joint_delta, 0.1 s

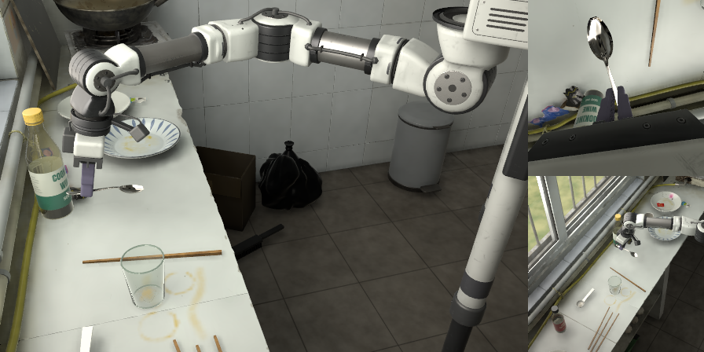R joints 2 94 -91 71 -91 78 -152, 795 383 101, 15 17 -98, -66 75 3, 7. Torso joints 565. Camera 140 916 638, 40 -74 -54, -88 -48 1

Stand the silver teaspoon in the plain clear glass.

R582505546664466403525493
